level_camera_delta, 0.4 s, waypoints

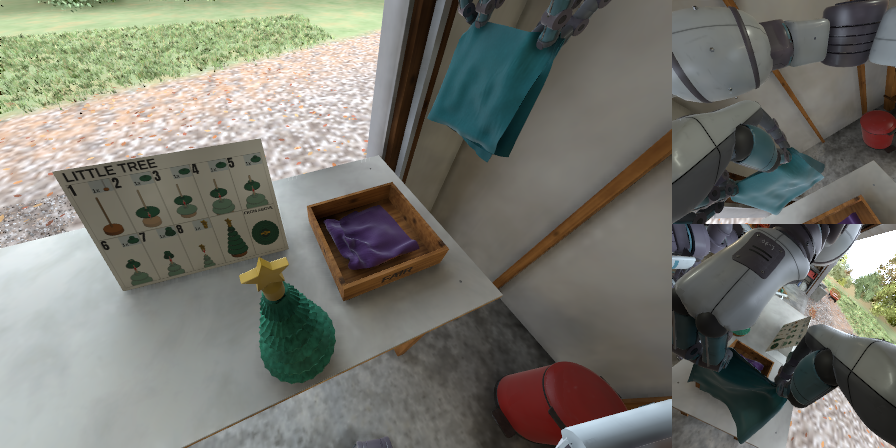R 250 78 535, -1 100 1, -93 -1 -38, 0, tips 20 47 152, 30 59 154, 4 58 153. L 300 82 419, -1 100 1, -93 0 -36, 0, tips 25 -61 151, 29 -80 153, 4 -62 155. Base. Head -10 50. Camera 564, 0 77 64, 100 0 0

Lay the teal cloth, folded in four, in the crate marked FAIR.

R518661508501501500500t506531486i499479489m503492495 L518663507500500500501t501473486i500516496m503512493 B500500500 E500500
